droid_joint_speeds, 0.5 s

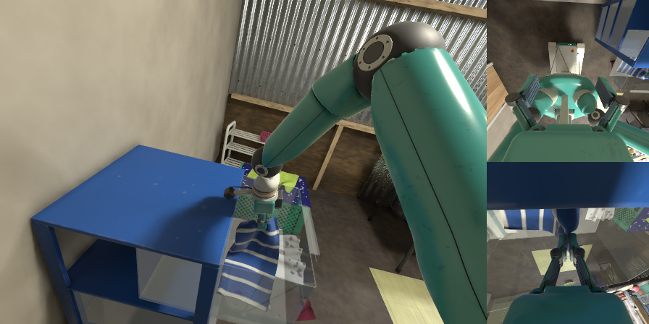R joints 61 27 107 -51 31 -23, 221 -622 813, -16 -21 -96, 11 -98 19, 3. L joints -40 33 59 -15 101 39, 439 -7 1212, 0 0 -100, 0 -100 0, 96. Torso joints 544. Camera 298 -130 1257, 3 -88 -47, -97 -13 19

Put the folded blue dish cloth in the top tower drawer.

[0.09, 0.48, -0.32, -1.13, -0.01, 1.08, 1.00, 0.00, 0.00, 0.00, 0.00, 0.00, 0.00, 0.00, 0.000]
